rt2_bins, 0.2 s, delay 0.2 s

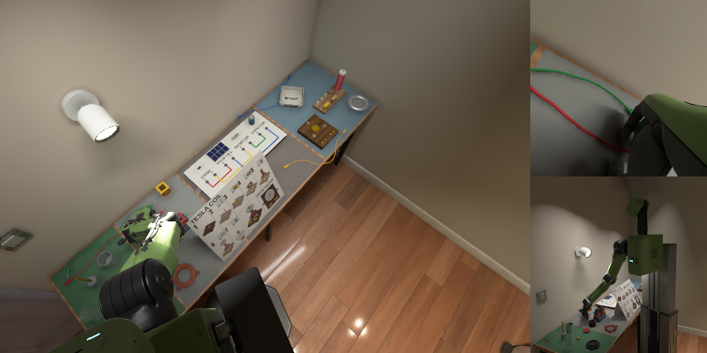R 179 -594 0, -19 1 -98, -4 -100 -1, 13, tips 17 27 106, 18 67 108, 6 43 74, -10 41 66. Base. Camera -132 -45 1238, -19 -39 -90, -91 42 1

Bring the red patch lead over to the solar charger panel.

0 128 128 127 128 128 128 220 128 128 128 128 128 128 128 128 128 128 128 128 128 128 128
